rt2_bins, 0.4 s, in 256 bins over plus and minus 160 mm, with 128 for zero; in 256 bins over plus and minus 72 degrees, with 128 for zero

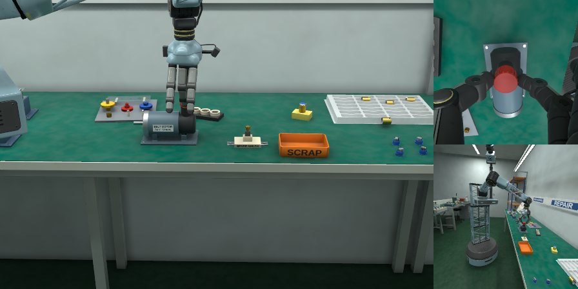R 710 323 140, 0 0 -100, -60 -80 0, 31, tips 0 -28 176, 30 99 175, 0 26 179, -30 103 174. Base. Camera 27 -1075 681, 45 79 -41, 87 -49 -1

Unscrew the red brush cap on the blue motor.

0 128 128 128 128 128 128 193 128 125 128 128 132 125 128 133 128 128 131 126 128 128 128
